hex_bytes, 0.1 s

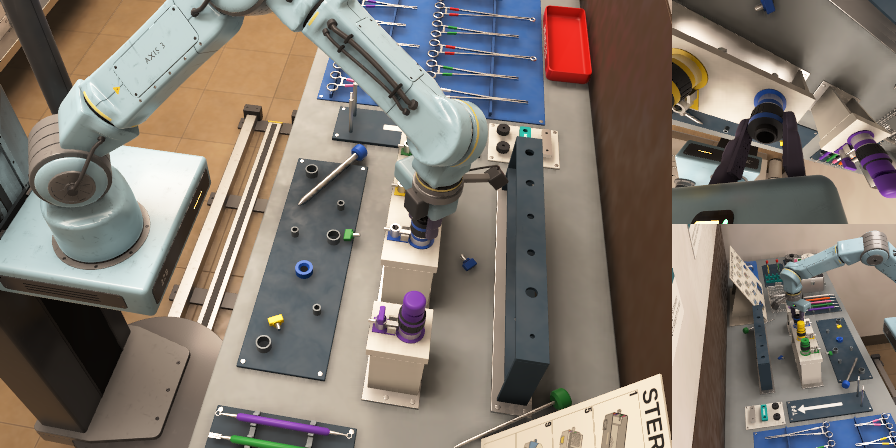R 139 757 607, 0 100 -1, 48 -1 -88, 34. Base. Camera 917, 0 77 63, 100 0 0

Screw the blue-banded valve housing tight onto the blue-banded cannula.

7D07F780180D800AB4FEE800800800
